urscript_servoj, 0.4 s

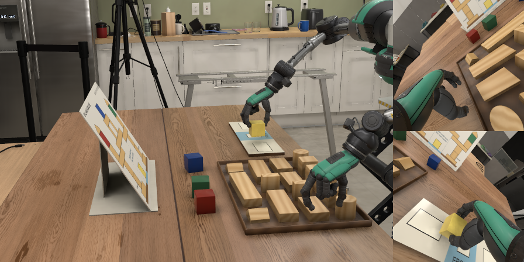R joints 74 81 -95 122 36 -48 64, 454 -305 88, 1 -2 -100, 100 -1 1, 46, tips 15 16 124, 24 77 125, 6 77 125, -10 43 56, -22 42 50. L joints 60 90 -83 113 48 -33 48, 446 396 76, 0 0 -100, -100 -1 0, 56, tips 15 -11 124, 24 -82 125, 7 -82 125, -10 -40 66, -21 -39 60. Torso joints 257. Base. Camera 859 1462 580, -10 -96 -28, -99 11 -2
servoj([1.2963, 1.4116, -1.6528, 2.1208, 0.6350, -0.8329, 1.1139]) # right
rq_move(133) # right
set_thumb([0.015, 0.016, 0.124]) # right
set_index([0.024, 0.077, 0.125]) # right
set_middle([0.006, 0.077, 0.125]) # right
set_ring([-0.010, 0.043, 0.056]) # right
set_little([-0.022, 0.042, 0.050]) # right
servoj([1.0513, 1.5725, -1.4491, 1.9757, 0.8330, -0.5723, 0.8331]) # left
rq_move(107) # left
set_thumb([0.015, -0.011, 0.124]) # left
set_index([0.024, -0.082, 0.125]) # left
set_middle([0.007, -0.082, 0.125]) # left
set_ring([-0.010, -0.040, 0.066]) # left
set_little([-0.021, -0.039, 0.060]) # left
set_torso([0.257])
set_base([0.000, 0.000, 0.0000])

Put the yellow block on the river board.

servoj([1.2975, 1.4081, -1.6518, 2.1230, 0.6340, -0.8399, 1.1159]) # right
rq_move(172) # right
set_thumb([0.016, 0.031, 0.122]) # right
set_index([0.023, 0.069, 0.124]) # right
set_middle([0.006, 0.069, 0.124]) # right
servoj([1.0503, 1.5723, -1.4501, 1.9699, 0.8389, -0.5662, 0.8272]) # left
set_little([-0.021, -0.039, 0.059]) # left
set_base([-0.007, -0.065, 0.0018])
